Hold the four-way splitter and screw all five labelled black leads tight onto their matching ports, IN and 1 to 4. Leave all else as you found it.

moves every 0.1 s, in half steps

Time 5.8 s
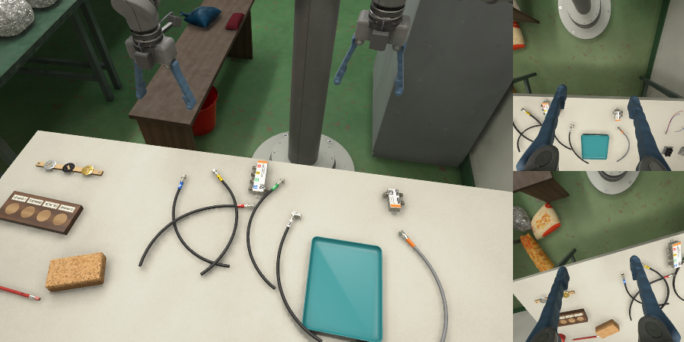C552 R439651428500600500594500467124e408599505 L561641423500600500595500467124e639592448

L500500500500500500460
L490504488497500501460
L475512467491502504460
L452524437483502507460
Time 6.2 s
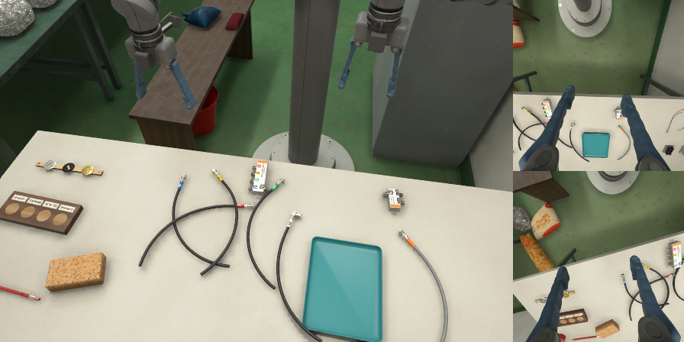C552 R439651428500600500594500467124e408599505 L559641420499600498594500467084e638593448

L431534408477504510460
L414540388471506512460e422574489
L404544376466506514460
L402546373463506515468
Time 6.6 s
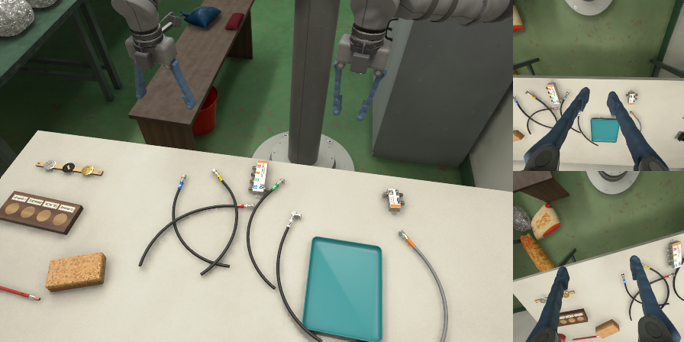C552 R439651428500600500594500467124e408599505 L546647404493599485593501464032e627602446

L401546370463506515500
L402546368463506515500
L402544368461506514500
L402544368461506514500
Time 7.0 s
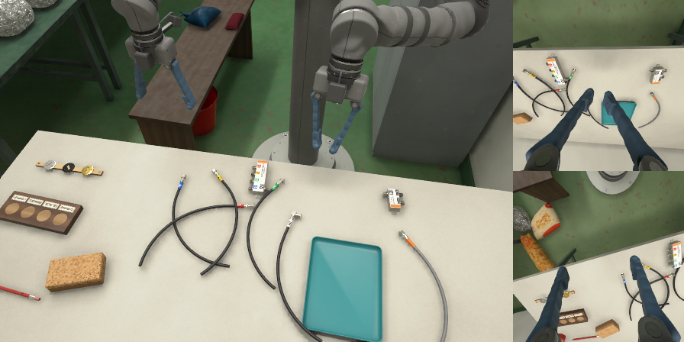C552 R439651428500600500594500467124e408599504 L531654384485594469592502462020e613611446

L401544370461506514500
L410540382464504513500
L426532403468504510500
L449520433
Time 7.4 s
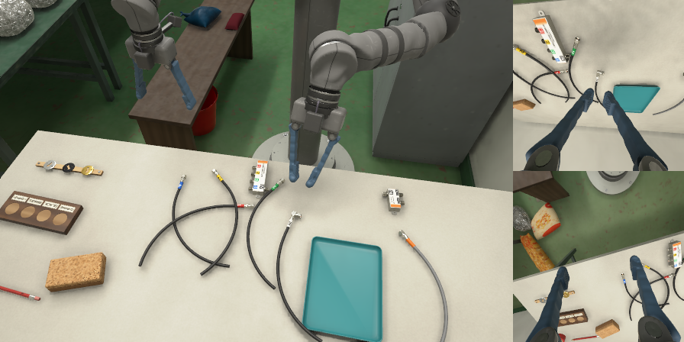C552 R439651428500600500594500467124e408599505 L518660367479587455591501459020e599615447

L471512460484502505500
hold
hold
hold
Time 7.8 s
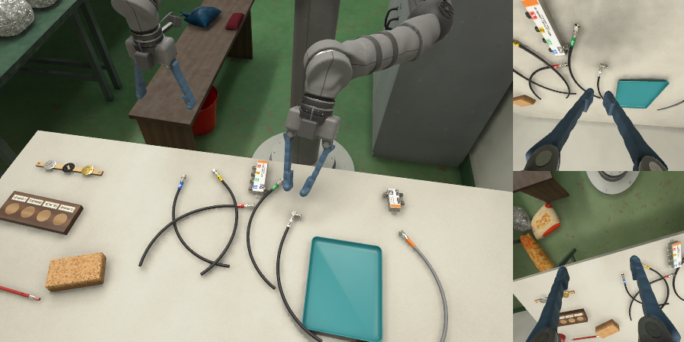C552 R439651428500600500594500467124e408599505 L516661364478584451591500459020e596615447

hold
hold
L495510488
L490524477
L483544460
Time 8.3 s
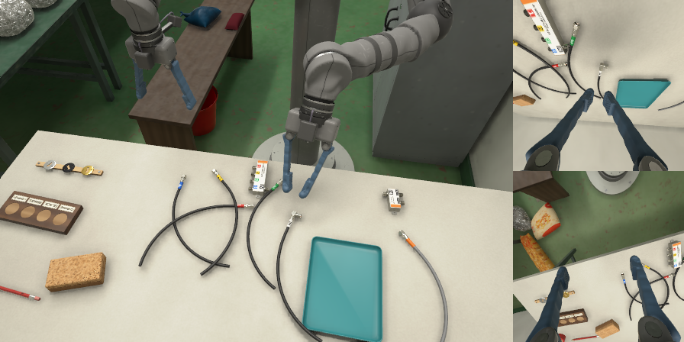C552 R439651428500600500594500467124e408599505 L515663363477584450591500459020e595615447

L479562453
L482578457
L487588469
L492582480498498499500
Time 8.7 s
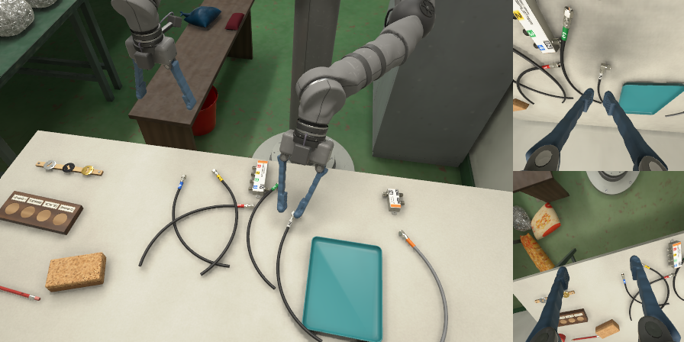C552 R439651428500600500594500467124e408599505 L512673356477584451591500459020e584615449

L497570492
L499552497
L500536500
L501526498
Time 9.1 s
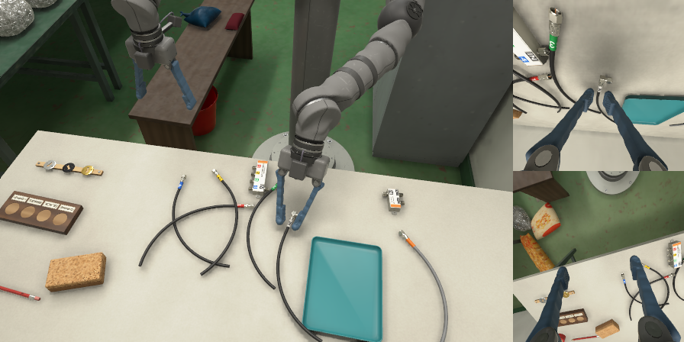C552 R439651428500600500594500467124e408599505 L512682355478584450591500459020e580616451

L500520500
hold
hold
hold
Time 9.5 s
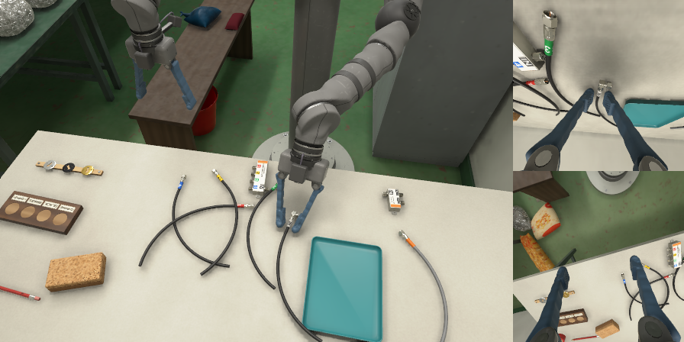C552 R439651428500600500594500467124e408599505 L512684355478584450591500459020e579617451

hold
L500502500500500500489
hold
hold
hold
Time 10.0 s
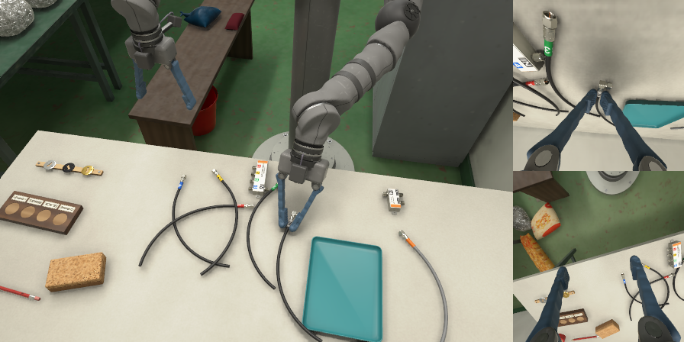C552 R439651428500600500594500467124e408599505 L512685355478584450591500459008e579617452

hold
hold
hold
hold
L500500500500500500492
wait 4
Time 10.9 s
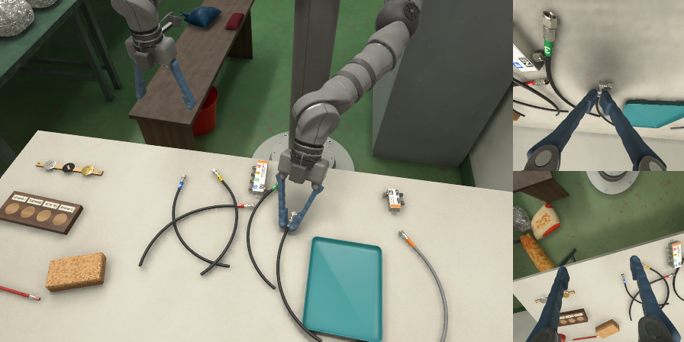C552 R439651428500600500594500467124e408599505 L512685355478584450591500459005e579617452

hold
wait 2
L504494518500506500500
L509488539500510500500
L517488567500518500500e607542497
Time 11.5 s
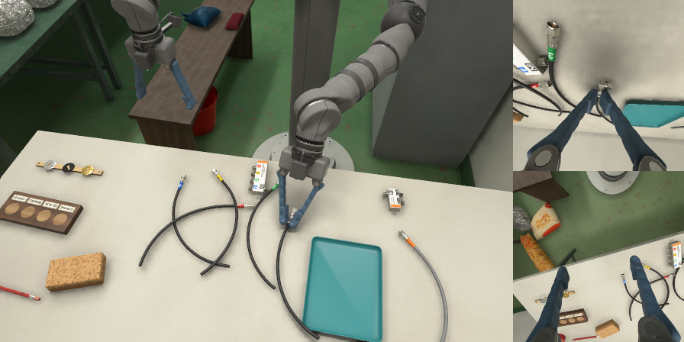C552 R439651428500600500594500467124e408599505 L512684358477584450590499457005e582619451

L524492589502522501500
L526498606502526501500
L528500611503528499500
L526500599503526499500
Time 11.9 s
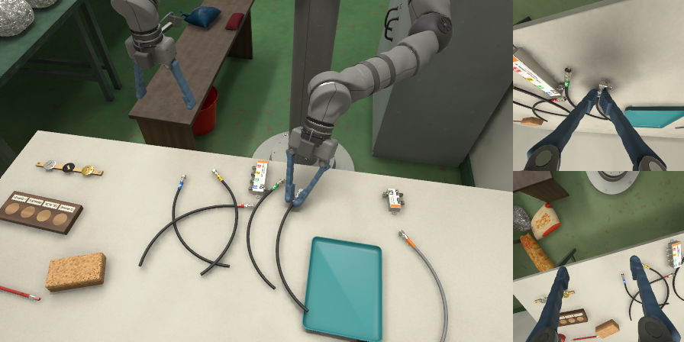C552 R439651428500600500594500467124e408599505 L516683373471584453584499446005e601626452

L520500580503520499500
L512500551502514501500
hold
hold
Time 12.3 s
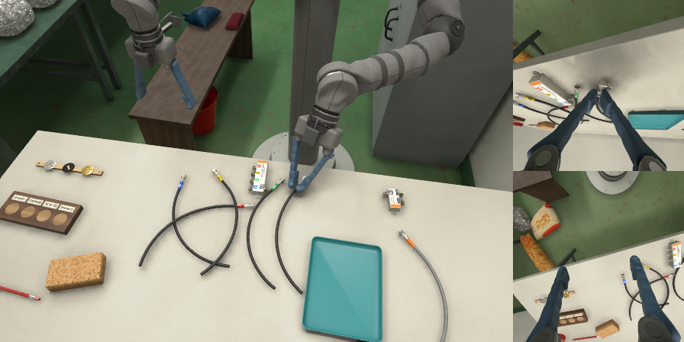C552 R439651428500600500594500467124e408599505 L518683381467584456580500440005e610630454

hold
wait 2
R500500500500500500488 L500500500500500500540
L500500500500500500540
L500500500500500500540
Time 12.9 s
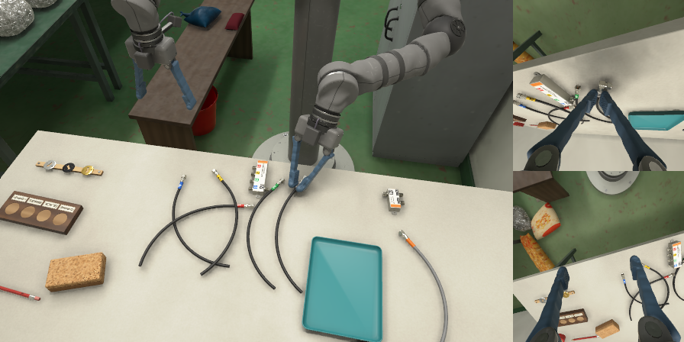C552 R439651428500600500594500467124e408599505 L518683381467584457580500440006e610630454

L500500500500500500540
L500500500500500500537
hold
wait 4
R508502493500506500500 L500486500
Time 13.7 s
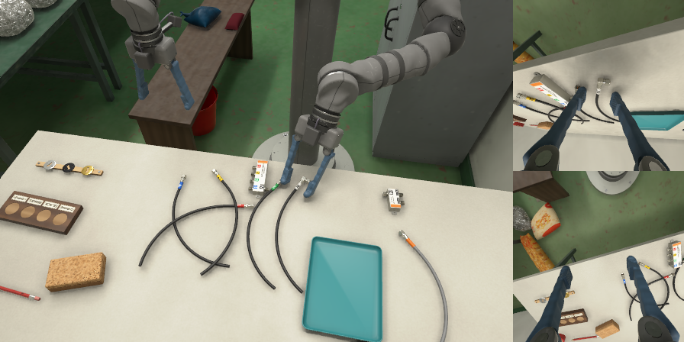C552 R439651428500600500594500467112e408599505 L518683381467584457580500440049e610630454

R524504483500518500500 L500460500
R546508468500534500500 L501428498494506499500
R570510453500550500500 L504400497480516499500
R586514443500564500500 L506388497464528500500
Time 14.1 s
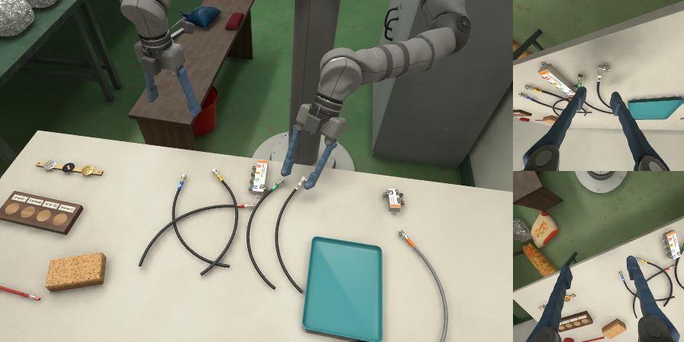C552 R446653423500600500587500451112e411598500 L518672381465582454577497437049e612627453

R597516435500570500500 L513390496451538499500
R600516432500574500500 L516402495441544497500e587488511
R598516432500574500500 L521412495433546495500e590492517
R600516432497574501500 L522420496429544493500
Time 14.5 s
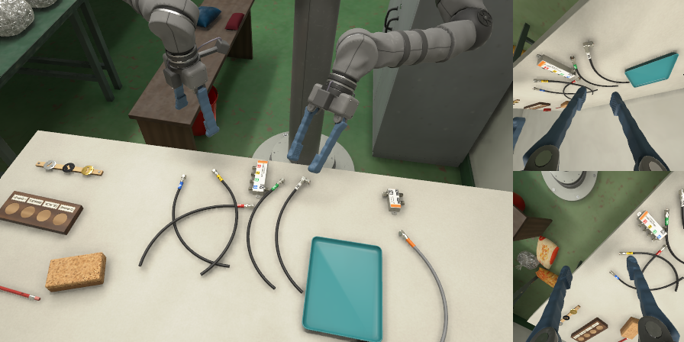C552 R461655413500600501562501422112e421597488 L521657380455566440562474426049e624625454

R598516432497574501500 L525424495426542491500
R601516431497574501500 L527428496425538488500
R601516431498574499500 L527430496423534487500
R601516431498574499500 L529432497422530485500
